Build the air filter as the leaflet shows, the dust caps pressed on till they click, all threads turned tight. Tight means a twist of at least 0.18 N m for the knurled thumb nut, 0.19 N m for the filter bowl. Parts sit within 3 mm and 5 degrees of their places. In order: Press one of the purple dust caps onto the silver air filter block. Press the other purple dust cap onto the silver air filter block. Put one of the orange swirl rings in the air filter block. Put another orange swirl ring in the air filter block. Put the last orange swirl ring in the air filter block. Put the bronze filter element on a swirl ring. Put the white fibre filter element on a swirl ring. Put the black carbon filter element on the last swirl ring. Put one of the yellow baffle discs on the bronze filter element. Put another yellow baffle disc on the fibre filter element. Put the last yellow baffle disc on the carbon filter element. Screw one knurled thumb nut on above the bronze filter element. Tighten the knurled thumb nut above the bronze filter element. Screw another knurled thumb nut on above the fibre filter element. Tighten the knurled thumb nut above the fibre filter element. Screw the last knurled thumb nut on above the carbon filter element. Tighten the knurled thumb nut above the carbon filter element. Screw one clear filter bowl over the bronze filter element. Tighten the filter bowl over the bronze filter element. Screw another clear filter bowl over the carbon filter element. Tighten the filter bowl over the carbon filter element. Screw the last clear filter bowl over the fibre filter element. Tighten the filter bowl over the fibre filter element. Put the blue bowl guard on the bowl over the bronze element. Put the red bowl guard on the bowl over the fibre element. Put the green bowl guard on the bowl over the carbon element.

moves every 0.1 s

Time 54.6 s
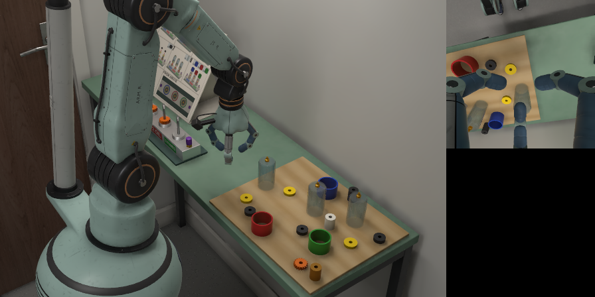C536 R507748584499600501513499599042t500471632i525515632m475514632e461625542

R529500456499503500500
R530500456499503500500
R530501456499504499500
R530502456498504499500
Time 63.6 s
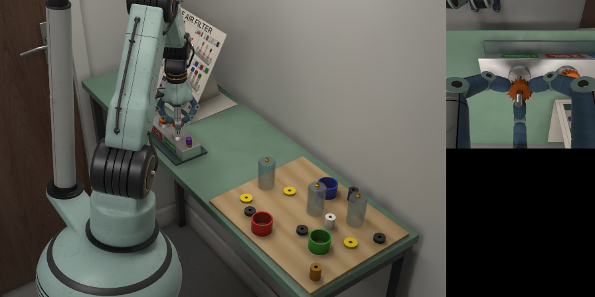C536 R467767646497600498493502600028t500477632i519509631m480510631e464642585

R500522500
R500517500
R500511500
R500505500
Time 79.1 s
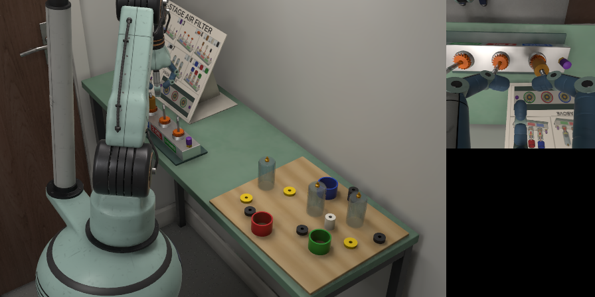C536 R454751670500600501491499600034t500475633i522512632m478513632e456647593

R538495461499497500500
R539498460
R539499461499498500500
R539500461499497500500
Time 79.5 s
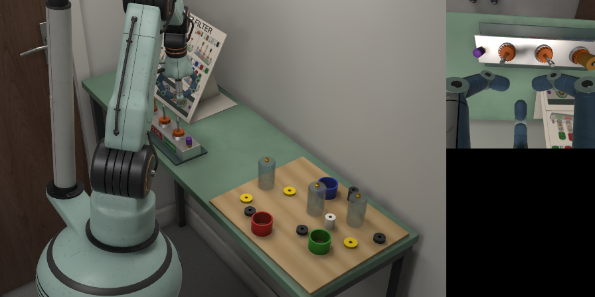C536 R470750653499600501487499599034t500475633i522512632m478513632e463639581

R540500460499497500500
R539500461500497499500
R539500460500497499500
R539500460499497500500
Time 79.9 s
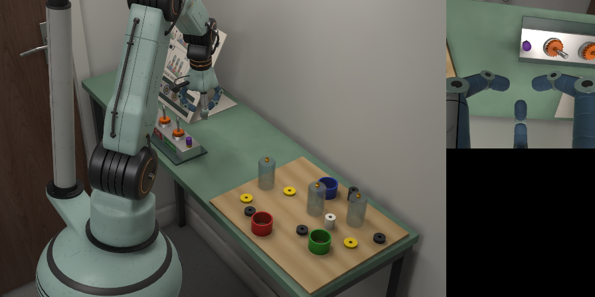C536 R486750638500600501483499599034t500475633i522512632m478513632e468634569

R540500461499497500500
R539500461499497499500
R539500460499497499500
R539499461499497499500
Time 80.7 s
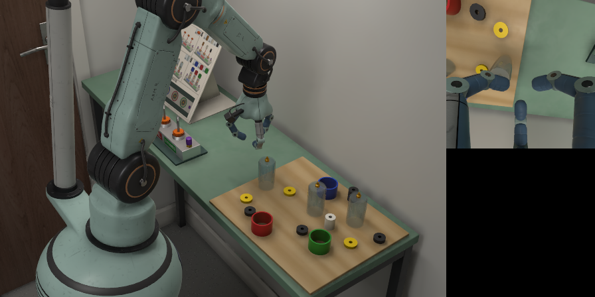C536 R522750601499600501473499596034t500475633i522512632m478513632e475631555

R539501462499497499500
R540502461499497499500
R540503461499497499500
R540504461500497499500
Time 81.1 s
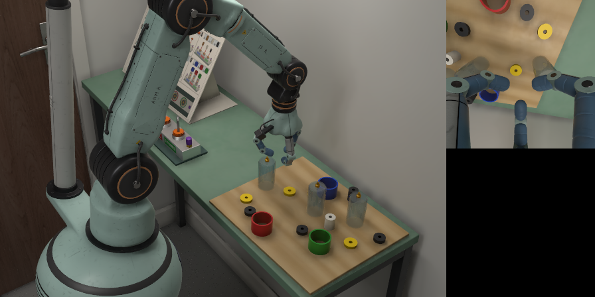C536 R537750586500600501469499595034t500475633i522512632m478513632e481632551

R539507462500498500500
R540510462499498500500
R539516463499498499500
R537522464499498499500
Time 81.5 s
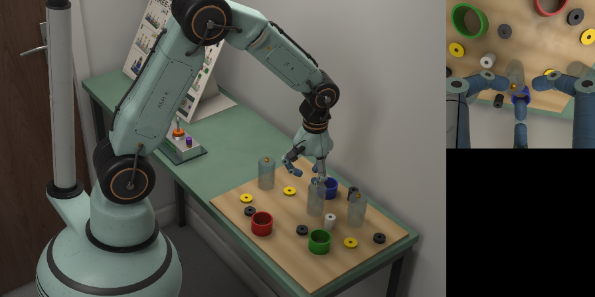C536 R554754569499600501465499594034t500475633i522512632m478513632e492637548

R531528469499498499500
R524533477500498499500
R515532486
R507525494
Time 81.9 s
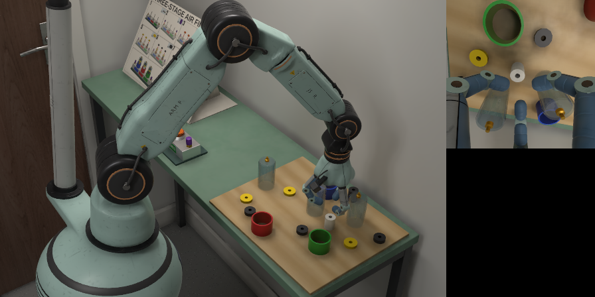C536 R567768556499600501463499593034t500475633i522512632m478513632e505645546

R502515498
R500506500
hold
hold
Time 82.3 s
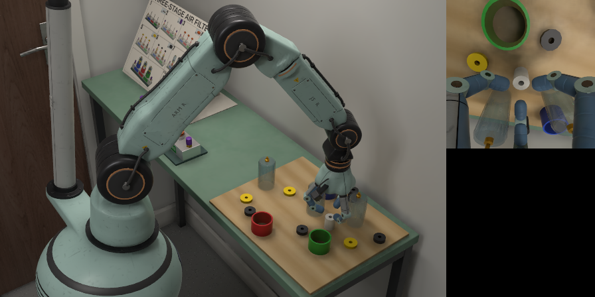C536 R568772556500600501463499593034t500475633i522512632m478513632e507647547

hold
R500503501
R500508501
R500514501499499500500
R499518500
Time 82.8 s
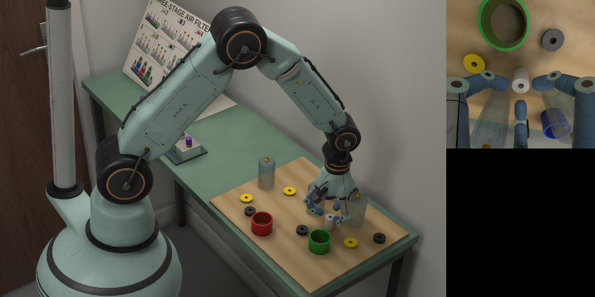C536 R568774556500600500463500593034t500475633i522512632m478513632e509649547

R500516500500500500500
R500510500
R500505500
hold
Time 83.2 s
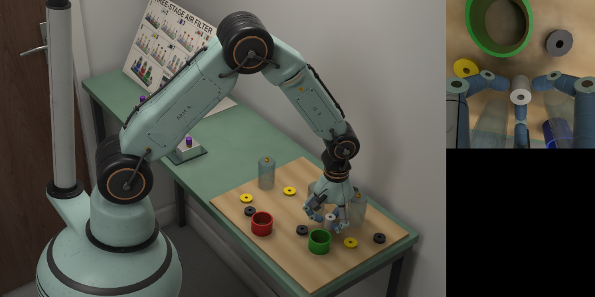C536 R568780556500600500462500593034t500475633i522512632m478513632e512651548

hold
hold
Rt500505500i496498500m504498500
hold
Ri496498500m504498500
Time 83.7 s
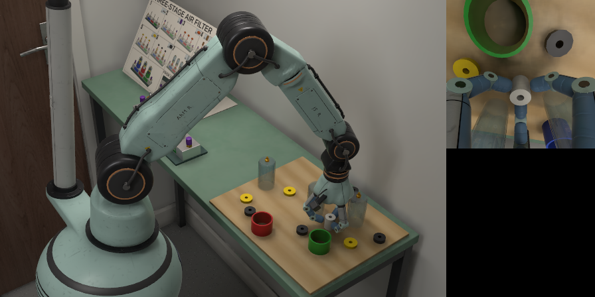C536 R567780556500600500462500593027t500479633i519511632m481511632e512651548

Rt500503500i496498500m504497500
Rt500503500i496498500m504497500
Rt500503500i496498500m504497500
Rt500500499i498499499m502499499
Rt500503497i495497496m505497496
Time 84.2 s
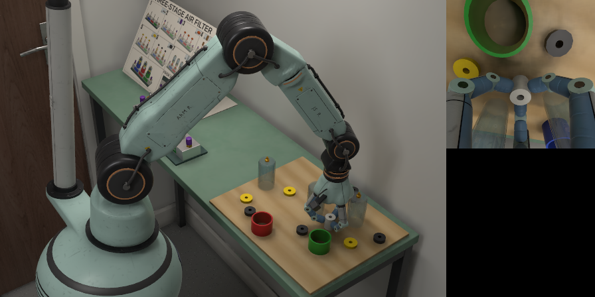C536 R567780556500600500462500593022t500481633i516509633m484509633e512651548

Rt500505496i492495494m508495494
Rt500506496
R500497500
R500490500
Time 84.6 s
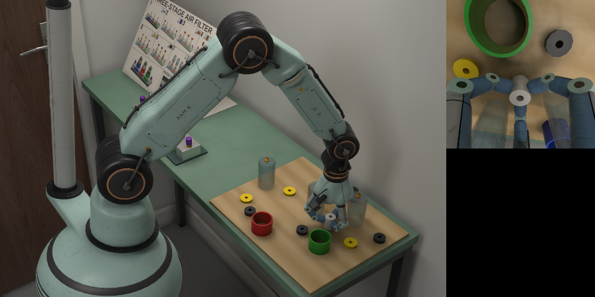C536 R567780556500600500462500593020t500482632i516509632m485509632e511651548

R500479500
R500466500500501500500t500505497
R497458503500502500500
R491453508500502500500
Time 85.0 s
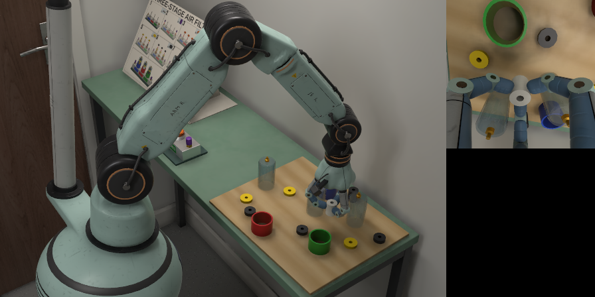C536 R567766557500600500464500593020t500482632i516509632m485509632e504644546

R483458516500502500500
R475465524500502500500
R469476531500502501500
R465486534500503501500
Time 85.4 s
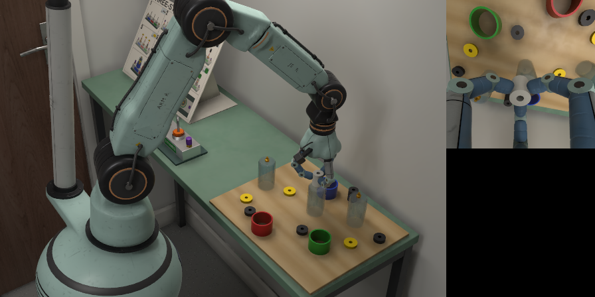C536 R557751566501600500467500594020t500482632i516509632m485509632e490635548

R463493535500503501500
R462498536500503501500
R463500536500503501500
R462500537500503500500
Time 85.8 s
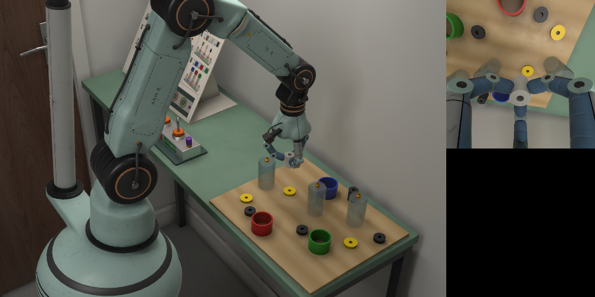C536 R542749580501600500471501596020t500482632i516509632m485509632e481632551

R462500536501503500500
R461500537501503501500
R461501537500503501500
R462501537500503501500
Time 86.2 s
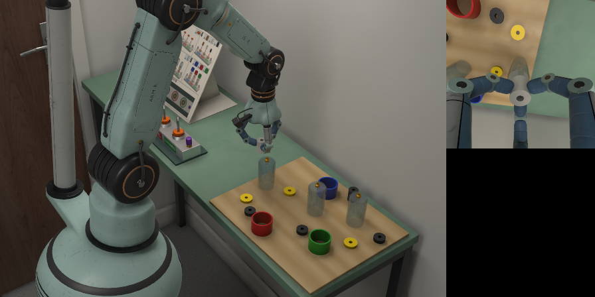C536 R524749598501600499476501597020t500482632i516509632m485509632e474630553

R462500537501504501500
R463500536501504501500
R462501536501503500500
R463501536501503500500
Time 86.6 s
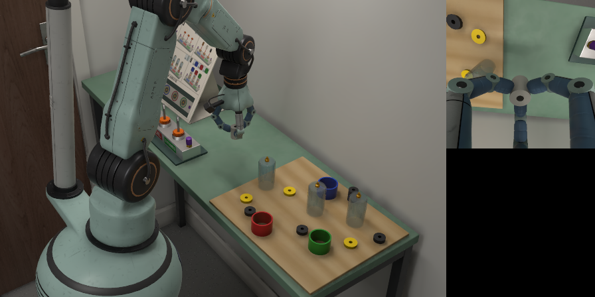C536 R507749614501600499481501598020t500482632i516509632m485509632e471630558

R463500537501503501500
R462500538501503501500
R462501538500503501500
R462501537500503501500
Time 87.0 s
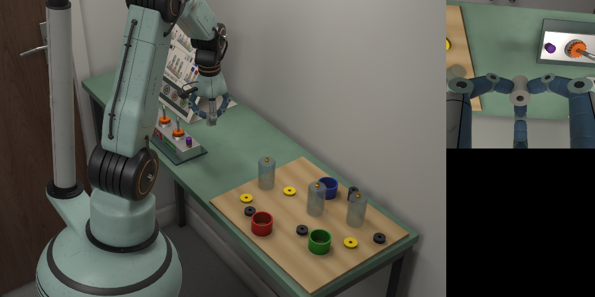C536 R490749630501600499486501599020t500482632i516509632m485509632e468632566

R463501537501503501500
R462501537501503501500
R462501537
R462500538501502500500
